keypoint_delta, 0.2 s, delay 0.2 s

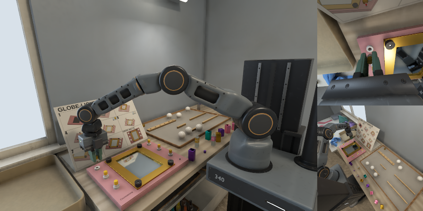R -267 368 607, 0 100 -1, 72 1 70, 13. Base. Camera 450, -1 25 97, 100 3 0

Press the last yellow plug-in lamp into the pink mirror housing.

R499526500509500509491500491
